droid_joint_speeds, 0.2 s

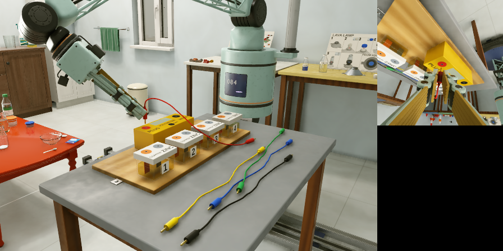R joints 3 74 42 28 99 36, 940 105 132, -50 50 -71, -70 -71 -1, 11. Torso joints 160. Camera 1572 746 388, -77 -55 -32, -59 81 0

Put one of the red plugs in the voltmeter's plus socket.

[0.00, 0.06, -0.06, -0.01, 0.03, 0.03, 1.00, 0.000]
